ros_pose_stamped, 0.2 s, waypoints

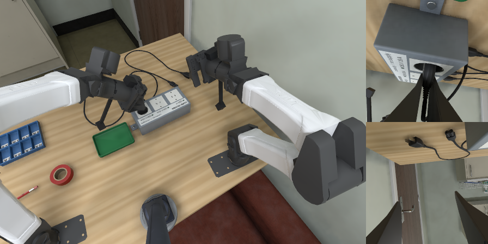R 349 -296 129, 90 10 -42, -15 98 -9, 75. L 329 -65 77, 8 -70 -71, 99 11 0, 12. Camera -97 -28 631, 48 -22 -85, -41 -91 0
right_pose: {position: {x: 0.3494, y: -0.2957, z: 0.1292}, orientation: {x: -0.087, y: 0.837, z: 0.003, w: 0.540}}
right_gripper: {position: 0.0750}
left_pose: {position: {x: 0.3290, y: -0.0647, z: 0.0775}, orientation: {x: 0.620, y: 0.688, z: -0.251, w: 0.282}}
left_gripper: {position: 0.0120}

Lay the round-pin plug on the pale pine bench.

right_pose: {position: {x: 0.3494, y: -0.2956, z: 0.1292}, orientation: {x: -0.087, y: 0.837, z: 0.003, w: 0.540}}
left_pose: {position: {x: 0.3292, y: -0.0654, z: 0.0895}, orientation: {x: 0.620, y: 0.689, z: -0.250, w: 0.278}}
left_gripper: {position: 0.0020}
